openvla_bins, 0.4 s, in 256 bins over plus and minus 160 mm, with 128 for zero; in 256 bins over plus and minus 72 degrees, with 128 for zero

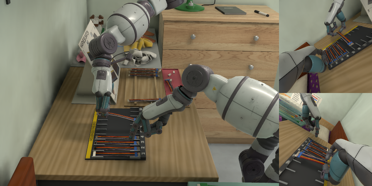R -124 77 1286, -1 93 38, -7 37 -92, 8, tips 24 38 133, 26 77 135, 9 55 79. L 53 150 1142, -1 91 41, 100 0 2, 0, tips 44 -96 117, 40 -136 150, 7 -50 81. Base. Camera 697, 3 -91 -42

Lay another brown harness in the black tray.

127 141 128 127 128 128 0 128 128 128 128 128 129 128 129 127 128 128 128 128 128 128 0 128 128 128 128 128 128 128 128 128 128 128 128
